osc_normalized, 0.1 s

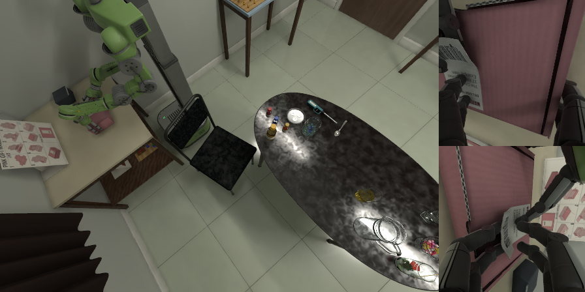R 479 -89 100, 77 1 -64, 64 1 77, 18, tips 18 -19 146, 18 15 146, -18 15 146, -18 -15 145. L 542 -4 60, 3 -35 -94, 2 94 -35, 126, tips 19 74 147, 18 -77 145, -18 -76 146, -18 74 147. Base. Camera 97 1104 1092, -12 -34 -93, -78 61 -13

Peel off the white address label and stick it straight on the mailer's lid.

[0.002, 0.001, 0.003, 0.000, 0.000, 0.000, 0.88, 0.000, 0.055, -0.014, 0.000, -0.060, -0.025, 0.000, -0.054, -0.025, 0.000, 0.072, -0.020, 0.000, 0.000, 0.000, 0.000, 0.000, 0.000, -0.91, 0.000, 0.000, 0.000, 0.000, 0.007, 0.000, 0.000, 0.000, 0.000, 0.000, 0.000, 0.000, 0.000, 0.000, 0.000]
